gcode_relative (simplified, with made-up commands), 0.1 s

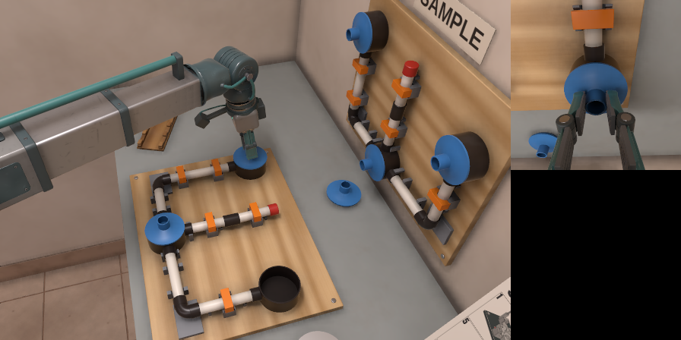R 738 288 933, 13 0 -99, -1 100 0, 23. Base. Camera 525 -455 1662, 20 66 -72, 96 -28 1

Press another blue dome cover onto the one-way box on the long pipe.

G91 G1 X-0.5 Y0.1 Z0.0 A0.0 B0.0 C0.0 S37.5
